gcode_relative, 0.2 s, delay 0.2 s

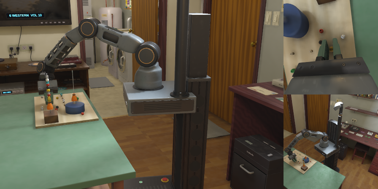R 559 -50 50, -13 65 -75, 98 20 1, 15. Base. Camera 289 1415 516, -13 -95 -29, -99 14 0

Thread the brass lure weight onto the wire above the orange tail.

G91 G1 X-16.8 Y9.4 Z38.5 A0.0 B0.0 C0.0 S12.3
